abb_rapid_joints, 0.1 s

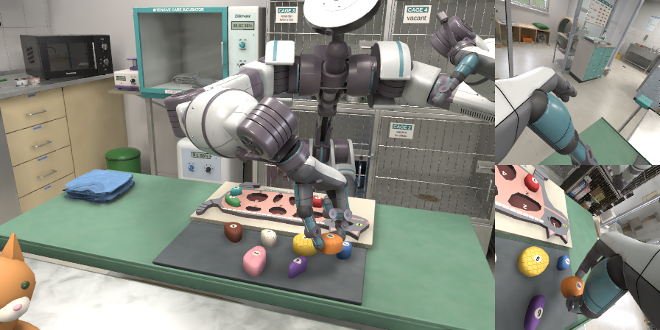R joints 118 30 -73 67 116 -83 -101, 879 -63 85, 28 22 -93, -64 77 -1, 22, tips 21 28 153, 22 86 154, 9 54 81. L joints 96 61 -29 143 46 -103 121, 650 252 311, 61 -43 -66, -61 -79 -5, 119, tips 21 13 152, 30 -130 154, 6 -130 154. Torso joints 269. Camera 1588 -153 473, -94 -9 -33, -10 99 0
T_ROB_R: MoveAbsJ [118.3,29.5,-73.4,67.4,116.4,-82.5,-100.8], vmax, fine, tool0;
T_ROB_R: g_MoveTo 22.0;
T_ROB_R: Set_thumb [21.2,27.5,152.9];
T_ROB_R: Set_index [22.5,85.6,154.4];
T_ROB_R: Set_middle [9.1,54.2,81.3];
T_ROB_L: MoveAbsJ [95.8,61.3,-28.9,142.7,46.0,-103.0,121.0], vmax, fine, tool0;
T_ROB_L: g_MoveTo 119.0;
T_ROB_L: Set_thumb [21.3,13.5,151.9];
T_ROB_L: Set_index [29.9,-129.6,153.6];
T_ROB_L: Set_middle [5.8,-130.1,154.5];
Set_torso [268.8];

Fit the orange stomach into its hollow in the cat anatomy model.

T_ROB_R: MoveAbsJ [116.9,39.3,-73.6,84.0,114.2,-73.6,-86.4], vmax, fine, tool0;
T_ROB_R: g_MoveTo 7.3;
T_ROB_R: Set_thumb [21.8,36.2,151.1];
T_ROB_R: Set_index [23.6,76.8,152.6];
T_ROB_R: Set_middle [9.1,54.0,80.1];
T_ROB_L: MoveAbsJ [95.8,61.3,-28.9,142.7,46.0,-103.1,121.0], vmax, fine, tool0;
